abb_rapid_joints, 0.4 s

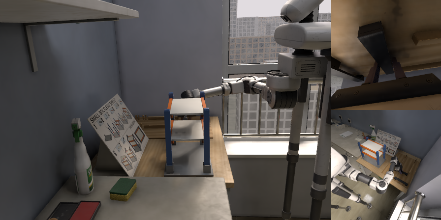R joints 85 87 -98 102 -129 89 -79, 677 -407 26, 9 -57 -82, 99 16 0, 33. Torso joints 676. Base. Camera 596 1189 579, 12 -95 -28, -99 -11 -5
MoveAbsJ [85.1,87.4,-97.7,102.4,-129.1,89.2,-78.8], vmax, fine, tool0;
g_MoveTo 33.0;
Set_torso [675.6];
Set_base [0.0,0.0,0.0];

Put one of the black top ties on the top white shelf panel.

MoveAbsJ [85.1,87.7,-97.4,102.6,-128.8,89.4,-78.9], vmax, fine, tool0;
g_MoveTo 17.6;
